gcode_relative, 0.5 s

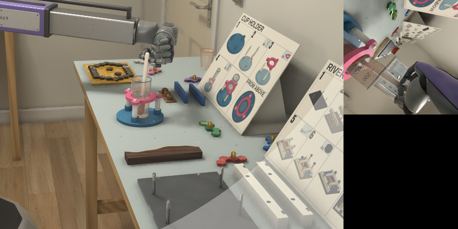R 727 -297 189, -69 -72 -2, 72 -69 0, 0, tips 17 37 104, 19 58 104, 7 33 70, -8 29 64, -17 31 56. Base. Camera 817 -1889 659, 0 93 -37, 100 2 4

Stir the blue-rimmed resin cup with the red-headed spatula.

G91 G1 X-34.7 Y1.2 Z0.0
